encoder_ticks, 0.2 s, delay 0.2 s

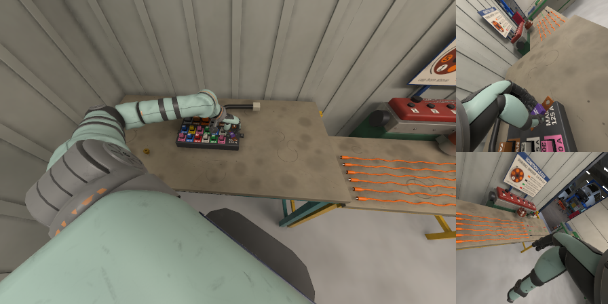R joints 37 136 -33 118 -91 60 -152, 356 -472 398, 0 0 -100, 91 -42 0, 81, tips 13 -10 103, 18 89 104, 3 90 105. L joints 21 69 -31 114 80 -60 24, 429 285 97, -1 0 -100, -84 55 1, 14, tips 13 -24 104, 17 -51 105, 4 -51 106. Torso joints 359. Base. Camera 65 42 599, 45 33 -83, 57 -82 -2
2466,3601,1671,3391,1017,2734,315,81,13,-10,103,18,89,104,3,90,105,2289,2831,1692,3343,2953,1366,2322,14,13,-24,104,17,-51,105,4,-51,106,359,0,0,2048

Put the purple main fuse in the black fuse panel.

2466,3600,1671,3391,1017,2734,314,81,13,-10,103,18,89,104,3,90,105,2379,2791,1671,3144,3222,1331,1917,0,14,-38,101,18,-44,102,4,-44,103,359,0,0,2048
